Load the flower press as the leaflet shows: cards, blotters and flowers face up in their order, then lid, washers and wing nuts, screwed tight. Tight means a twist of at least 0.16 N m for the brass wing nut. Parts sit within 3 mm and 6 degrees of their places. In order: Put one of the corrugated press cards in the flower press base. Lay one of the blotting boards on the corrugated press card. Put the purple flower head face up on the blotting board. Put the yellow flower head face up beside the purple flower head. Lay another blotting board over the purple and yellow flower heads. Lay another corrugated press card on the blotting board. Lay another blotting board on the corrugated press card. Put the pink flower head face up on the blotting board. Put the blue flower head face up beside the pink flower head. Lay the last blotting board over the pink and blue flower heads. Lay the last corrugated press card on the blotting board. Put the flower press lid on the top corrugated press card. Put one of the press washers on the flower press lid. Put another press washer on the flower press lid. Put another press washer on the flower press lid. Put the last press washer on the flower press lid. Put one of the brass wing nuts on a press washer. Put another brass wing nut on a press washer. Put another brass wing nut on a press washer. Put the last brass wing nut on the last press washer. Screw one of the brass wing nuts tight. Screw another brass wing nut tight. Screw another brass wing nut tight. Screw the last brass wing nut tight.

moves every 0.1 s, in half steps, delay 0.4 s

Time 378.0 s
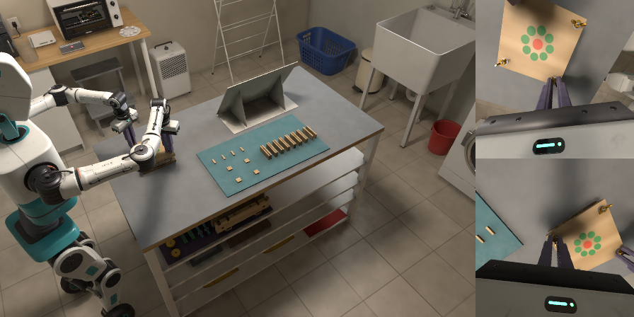C545 R413797564500600500402500521011e409732489 L367797577501600500448500414011e294736597

R500500500500610500500 L500502500500610500500
R500500500500610500500 L500502500500612500500
R500500500500612500500e500502502 L498502500500612500500
R500500500498612500500 L498502500500612500500
R500500500498610500500 L498502500500612500500
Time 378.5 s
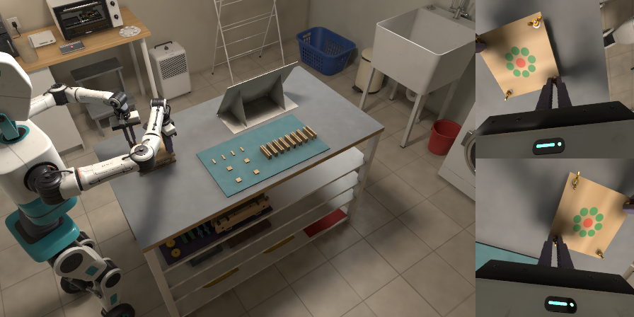C545 R413797564500600500444500583011e409732489 L367797577500600500404500474011e295734597

R500500500500610500500e500502502 L498502500500610500500
R500500500500612500500 L498502500500610500500
R500500500500612500500 L498502500500612502500
R500500500498612500500e498500502 L498502500500612502500
R500500500498612500500 L498502500500612500500
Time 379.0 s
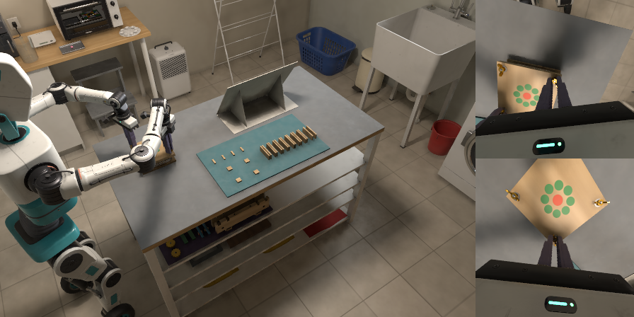C545 R413797564499600500543500590011e409733490 L367797577500600500429500571011e295733597

R500500500500610500500 L498502500500612500500
R500500500500610500500 L498502500502610502500
R500500500500612500500e500500502 L498502500502610502500
R500500500498612500500 L498502500500612500500
R500500500500610500500 L498502500500612500500
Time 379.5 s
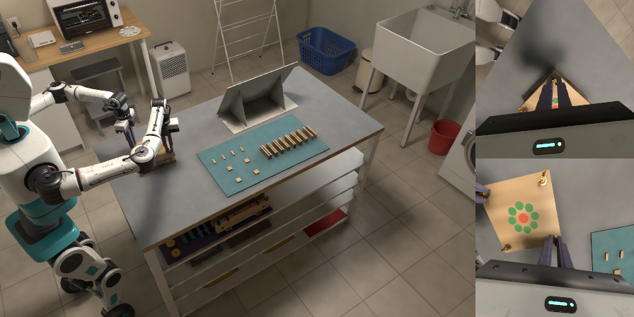C545 R413797564500600500600500507011e409734490 L367797577500600500526500597011e295732597

R500500500500610500500 L498502502500612502500
R500500500500612500500 L498502502500612502500
R500500500500612500500e500500502 L498502502500610500500
R500500500500612500500 L498502502502610500500
R500500500500612500500 L500502502502612502500
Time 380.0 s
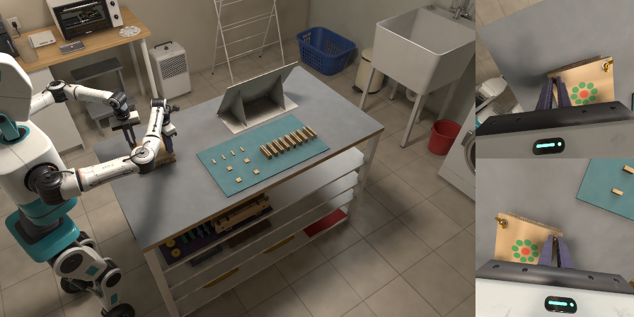C545 R414797564500600500557500418011e409735490 L367797577501600500597499526011e294731597

R500500500500610500500 L500502502502612502500
R500500500500610500500 L500502502500612500500
R500500500500612500500e500500502 L500502500500612500500
R500500500500604500500 L500500500502604500500
R500500500500564500500 L500500500502564500500
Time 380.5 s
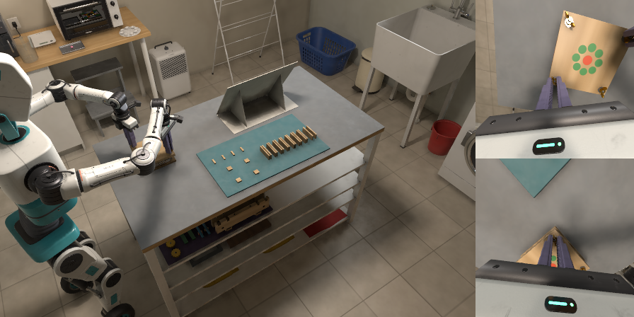C545 R414797564500600500457500410011e409737490 L367797577500600500571500429011e295730597

R500500500500522500500 L500500500500522500500
R500500500500504500500
hold
R500500500500500500531 L500500500500500500531
hold
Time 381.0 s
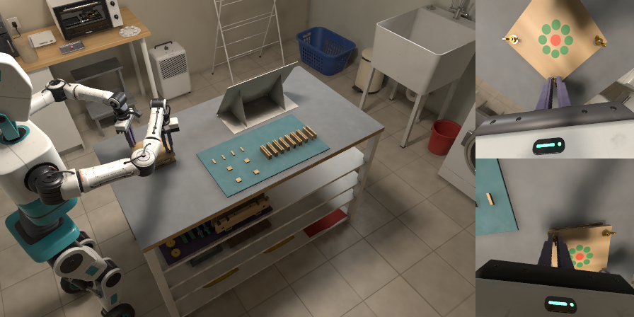C545 R414797564500600500403500478011e409738490 L367797577500600500488500401011e295729597

hold
hold
hold
hold
R500500500500492500500 L500500500500492500500
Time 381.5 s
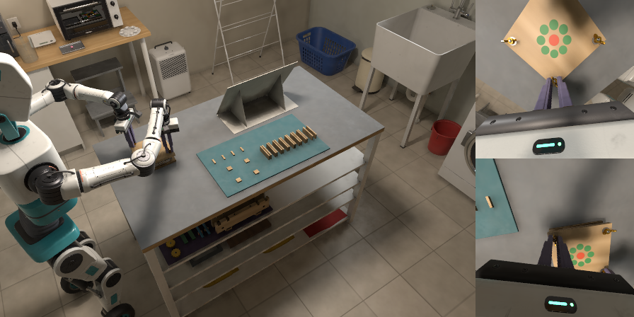C545 R414797564500600500402500479011e409738490 L367797577500600500487500401025e295729597

R500500500500454500500 L500500500500454500500
R500500500500412500500 L500500500500412500500
R500500500500392500500 L500500500500392500500
R500500500500390500500e502488502 L500500500500390500500
R500500500500390500500 L500500500500390500500
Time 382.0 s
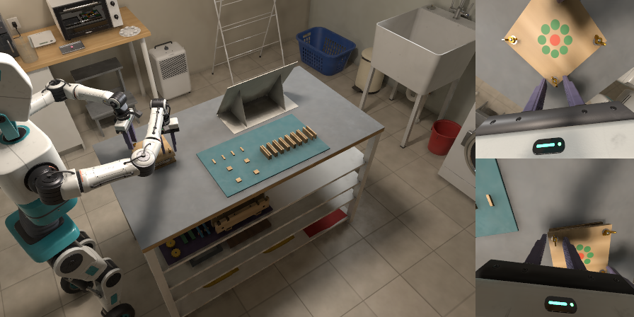C545 R414797564500600500404500473042e409738490 L367797577500600500494500400042e295729597

R500500500500388500500 L500500500500388500500
R500500500500388500500 L500502500500388500500
R500500500500390500500 L500502500500390498500
R500500500500390500500e502490500 L500500500500390498500
R500500500500388500500 L500500500500388500500
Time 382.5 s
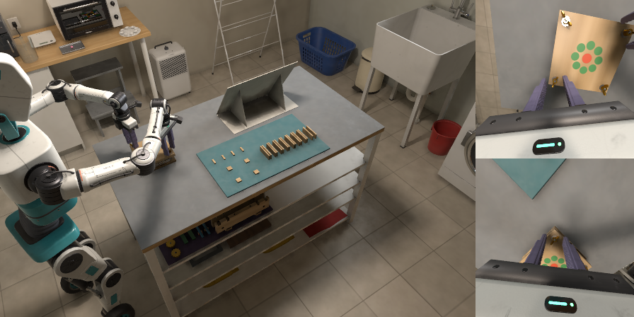C545 R414797564500600500471500404042e409736489 L367797577500600501581500441042e295730597

R500500500500388500500 L500500500500388500500
R500500500500390500500 L500500500500390498500
R500500500500390500500e500492502 L500500500500390498500
R500500500500388500500 L500500500500388500500
R500500500500388500500 L500500500500388500500
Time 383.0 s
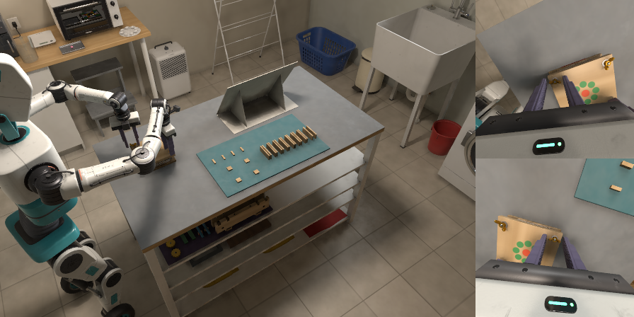C545 R413797564500600500569500427042e409735489 L367798577500600501591500541042e295731597

R500500500500390500500 L500500500500390500500
R500500500500390500500e500492502 L500500500500390500500
R500500500500388500500 L500500500500388498500
R500500500502388500500 L500500500500388498500
R500500500502390500500 L500500500500390500500
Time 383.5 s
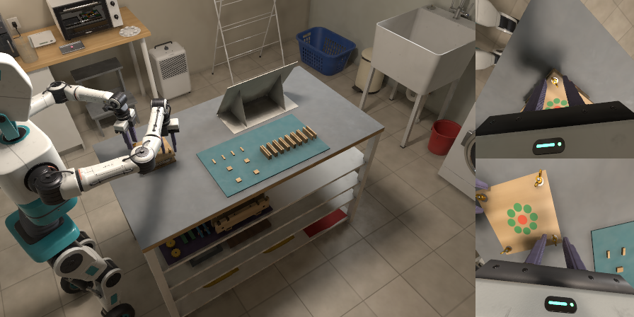C545 R414797564499600500597501523042e409734490 L367797577500600501511499599042e295732597

R500500500500390500500e500492502 L500500500500390500500
R500500500500388500500 L500500500500388500500
R500498502500388500500 L500500500500388500500
R500500500500390500500 L500500500500390500500
R500500500502390500500e504494496 L500500500500390500500
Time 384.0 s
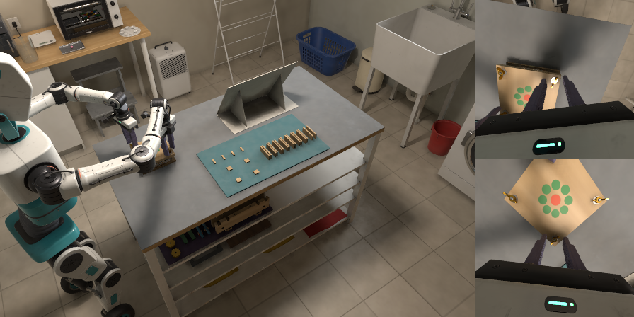C545 R413797564499600500529500596042e409733489 L367797577500600500419500559042e295733597

R500500500502388500500 L500500500500388500500
R500500500500388500500 L500500500500388500500
R500500500500396500460 L500500500500398500460
R500500500500436500460 L500500500500436500460
R500500500500478500460 L500500498500476500460
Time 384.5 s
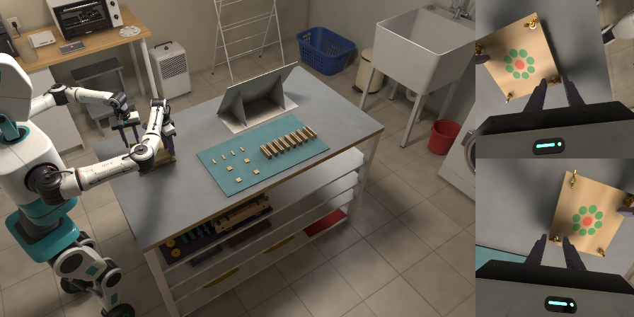C545 R414797564500600500431500573042e410732490 L367797577500600500409500460042e295735597

hold
R500500500500500500479 L500500500500502500463
hold
R500500500500508502500 L500500500500508500500
R500500500500548500500e500496500 L500500500500548500500
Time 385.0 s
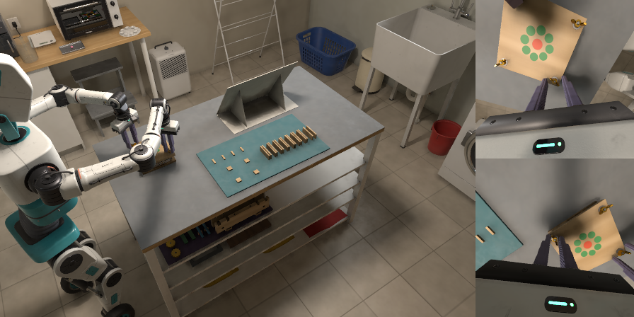C545 R414797564500600500402500521012e410732489 L367797577500600500448500414026e295736597

R500500500500592500500 L500500500500592500500
R500500500500612500500 L500500500500612500500
R500500500500616500500e500500502 L500500500500614500500
R500500500500616500500 L500500500500614500500
R500500500500616500500 L500500500500614500500
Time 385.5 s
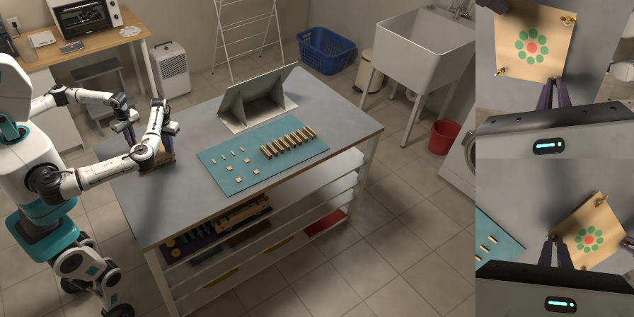C545 R413797564500600500410500544011e410731489 L367797577500600500428500430011e295736597

R500500500500614500500 L500500500500616502500
R500500500500614500500e500500502 L498500500500616500500
R500500500500616500500 L498500500500614500500
R500500500498616500500 L498500500500614500500
R500500500498616500500 L498500500502616500500
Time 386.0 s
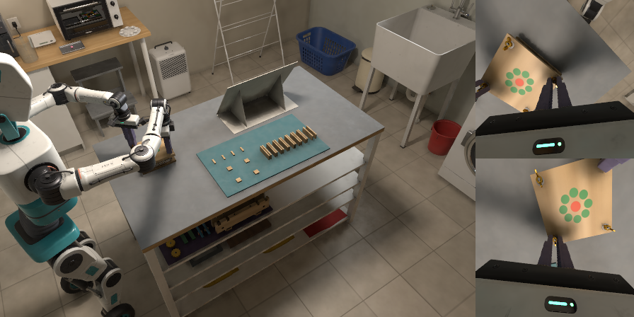C545 R413797564500600500497500600011e410732489 L367798577500600500405500530011e295734597

R500500500500616500500e500500502 L498500500502616500500
R500500500500616500500 L498500500500614502500
R500500500500616500500 L498500500500614502500
R500500500498614500500 L498500500500616502500
R500500500500614500500e500502500 L498500502500616502500
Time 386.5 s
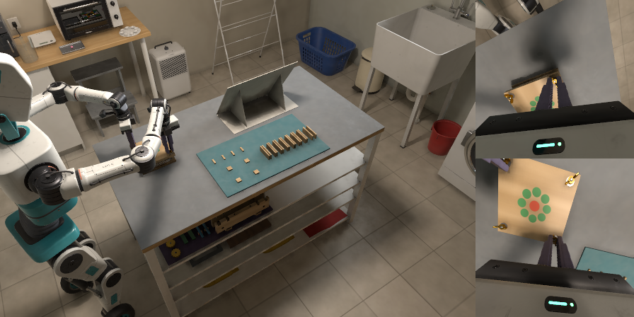C545 R413797564500600500587500549011e409734490 L367798577501600500482500598011e294732597

R500500500500616500500 L498500502502614500500
R500500500500616500500 L498500502502614500500
R500500500498616500500 L498500502502616502500
R500500500500612500500e500502500 L498500502502612502500
R500500500500594500500 L498500502500594500500
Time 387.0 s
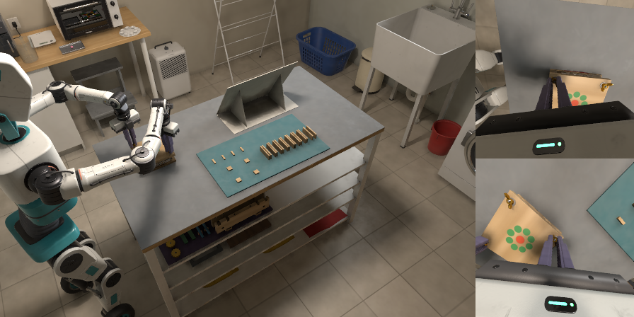C545 R413797564500600500584500446011e409734490 L367798577500600500578500562011e295731597

R500500500500574500500 L500500502500572500500
R500500500500556500500 L500500500500556502500
R500500502500542500500 L500500500502542500500
R502500502500526500500 L500500496500524500500
hold
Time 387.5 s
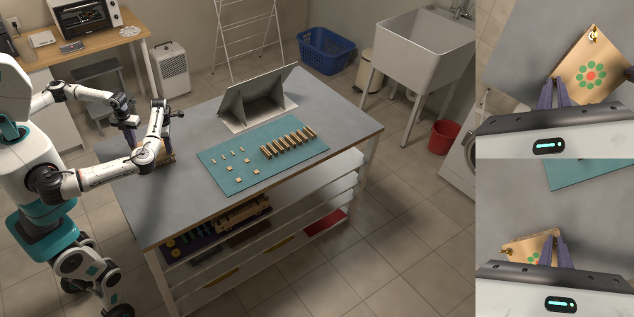C545 R413797564500600500503500400011e409736490 L367798577501600500596499471011e294730597

hold
R500500502500502500500 L500500498500500500500
R500498500500496500528 L500500500500496500530
hold
hold
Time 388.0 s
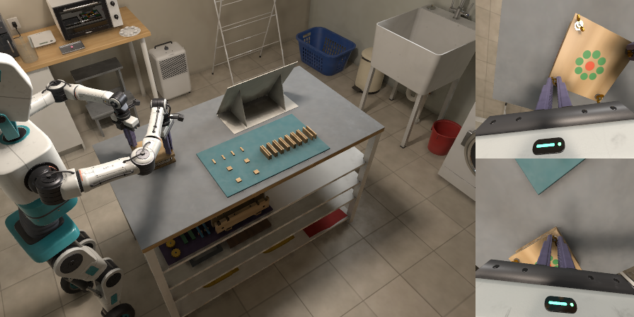C545 R413797564500600499480499402014e409736490 L367798578500600501586500449011e295730597

hold
hold
hold
R500498500 L500498500
R500482500 L500482500
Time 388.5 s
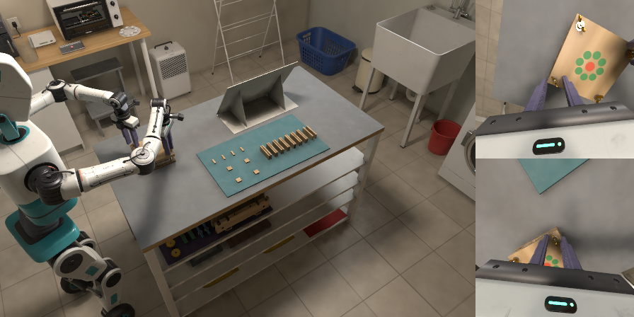C545 R413797564500600499483499402041e409736490 L367798578500600501587500450041e295730597

R500462500 L500460500
R500442498 L500442500
R501428494e504458502 L494430501
R510420477 L474420500
R516418458 L454418498
R519424448e520456458 L446424497
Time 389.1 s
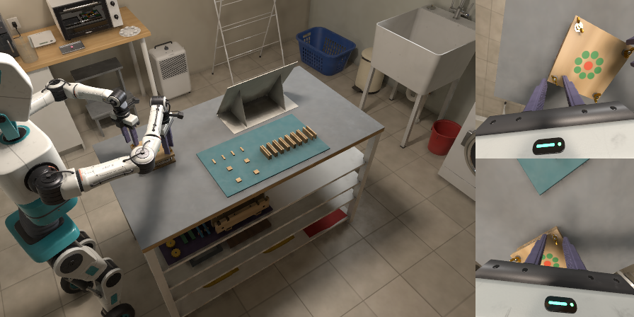C545 R414793564500600499482499402042e409735490 L367794578500600501587500450041e295728597

R518434448e518446458 L446434497
R515452461e511454465 L458452500e469462511
R510468475e506472479 L472468498e478460504
R505486488e503488490 L486486499
R502496496
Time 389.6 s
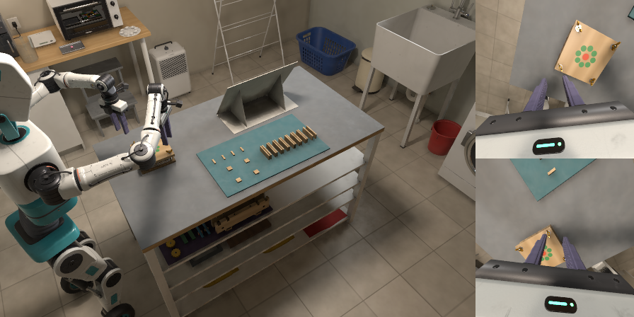C545 R417772556500600499482499402042e412724484 L359773577501600501587500450041e288718601

hold
L500500500
hold
hold
R500502500
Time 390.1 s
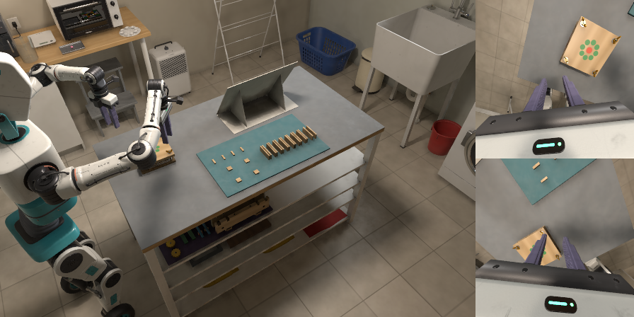C545 R419765550500600499482499402042e414717478 L352765577500600501587500450041e283711602

hold
hold
hold
hold
hold
hold
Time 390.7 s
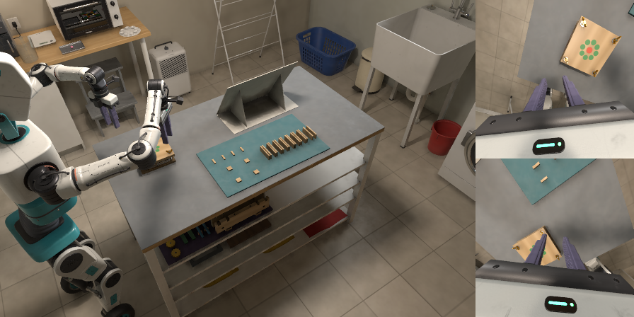C545 R419765550500600499482499402042e414717478 L352765577500600501587500450041e283711602

hold
hold
hold
hold
hold
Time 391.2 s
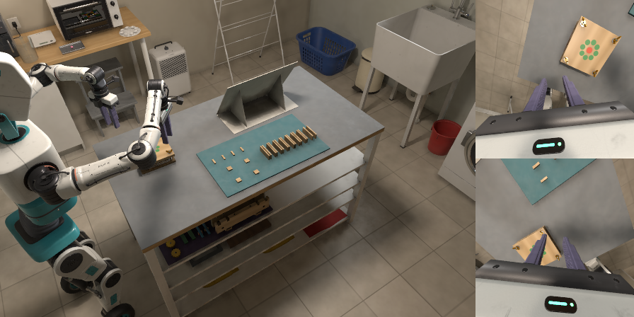C545 R419765550500600499482499402042e414717478 L352765577500600501587500450041e283711602

hold
hold
hold
hold
hold
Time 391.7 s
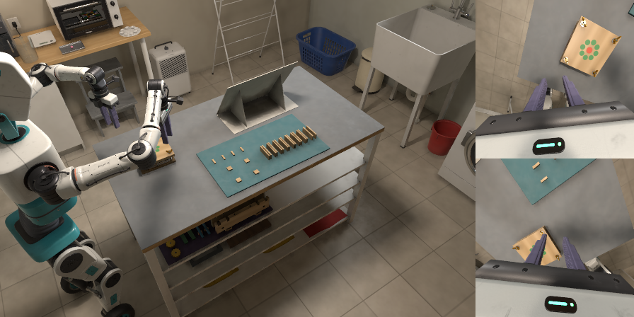C545 R419765550500600499482499402042e414717478 L352765577500600501587500450041e283711602

done
